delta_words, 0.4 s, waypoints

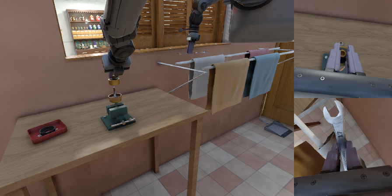R 294 113 1147, -14 99 0, -4 0 100, 18. L -150 142 664, -34 59 73, 91 0 42, 16. Base. Camera 370, -2 36 93, 100 4 0

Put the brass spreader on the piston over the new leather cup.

R right 0 tipaway 0 close 10 L left 3 down 9 near 2 ccw 1 close 9 B500500500
